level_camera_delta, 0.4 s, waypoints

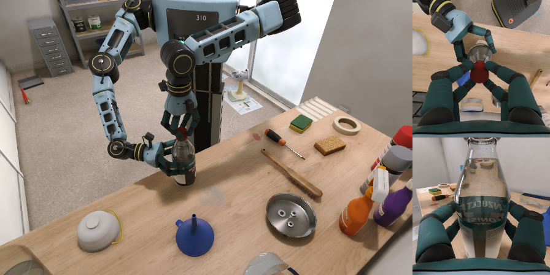R -64 579 523, 99 4 -14, -14 0 -99, 64, tips 19 -39 130, 19 41 132, -19 41 132, -19 -39 131. L -66 456 523, -1 100 0, 75 1 66, 18, tips 19 14 131, 19 -20 132, -19 -17 132, -19 11 132. Camera 701, 1 68 73, 100 -1 0

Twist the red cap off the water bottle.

R499500500500500500485t500530493i500449481m500449481r500548482 L500500500500500500482t500465475i500552458m500551456r500453455
